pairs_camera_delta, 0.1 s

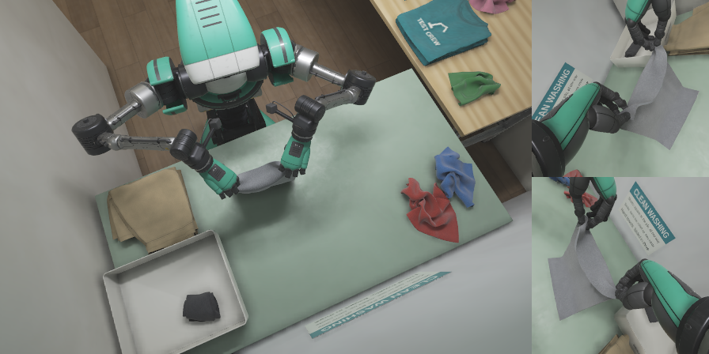R -112 19 976, 2 28 96, 81 56 -18, 0, tips 14 46 122, 16 60 126, 3 55 124, -12 51 122, -28 54 109. L 70 -34 987, 2 29 96, 34 -90 26, 0, tips 23 -42 123, 26 -56 126, 4 -55 126, -12 -49 121, -28 -51 109. Base. Camera 1206, -2 -29 -96

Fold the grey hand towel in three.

R: position x=+8 y=+29 z=+15 rotation rx=-0.2 ry=+0.2 rz=+0.1 thumb thumb_x=+5 thumb_y=+26 thumb_z=-14 index index_x=+3 index_y=-22 index_z=-9 middle middle_x=+1 middle_y=-7 middle_z=-3 little little_x=+0 little_y=+0 little_z=+0 | L: position x=+7 y=+28 z=+15 rotation rx=-0.2 ry=+0.0 rz=+0.0 thumb thumb_x=-3 thumb_y=-30 thumb_z=-16 index index_x=-7 index_y=+20 index_z=-9 middle middle_x=+0 middle_y=+10 middle_z=-6 little little_x=+0 little_y=+0 little_z=+0 | base forward=+0 left=+0 turn_left=+0.0
